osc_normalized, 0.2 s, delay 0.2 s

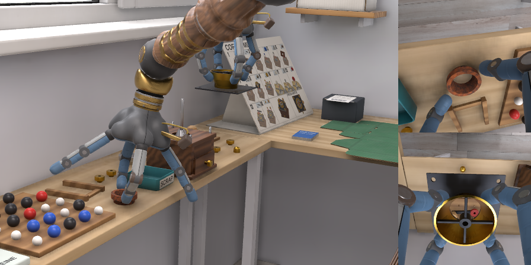R 510 -153 209, 0 0 -100, 77 63 0, 74, tips 0 -45 179, 46 0 178, 0 48 178, -47 0 178. L 572 343 24, 20 14 -97, -54 84 1, 65, tips 0 42 174, 146 0 157, 1 -42 174, -146 0 158. Camera 7 1529 461, 32 -92 -23, -94 -33 4

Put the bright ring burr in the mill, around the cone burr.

[0.000, 0.000, 0.000, 0.000, 0.000, 0.000, 0.40, 0.000, 0.000, 0.000, 0.000, 0.000, 0.000, 0.000, 0.000, 0.000, 0.000, 0.000, 0.000, 0.041, -0.071, 0.203, -0.083, -0.002, 0.309, 0.34, 0.000, 0.000, 0.000, 0.000, 0.000, 0.000, 0.000, 0.000, 0.000, 0.000, 0.000, 0.000]
